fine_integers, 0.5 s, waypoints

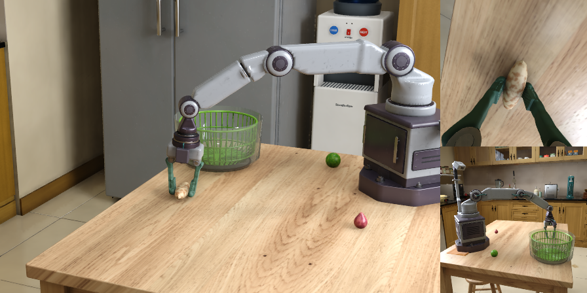R 557 -168 771, 6 -4 -100, -85 52 -8, 31. Camera 1159 1476 1433, -38 -88 -30, -92 39 1
55665,-16829,77050,-15161,27102,-1070,3130

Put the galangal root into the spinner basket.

49507,-23785,89883,-10877,29118,-625,2960
